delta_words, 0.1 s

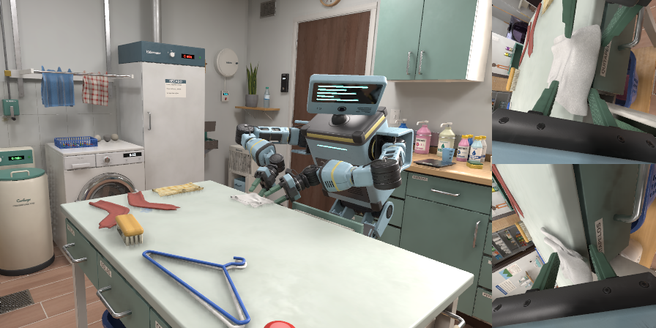R 52 436 1502, -51 55 -66, 42 83 37, 50. L 114 433 1425, -86 49 -13, 42 84 35, 50. Base. Camera 1300, 1 20 98, 100 -3 0

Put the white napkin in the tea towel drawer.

R open 8 L right 1 tipaway 0 open 8
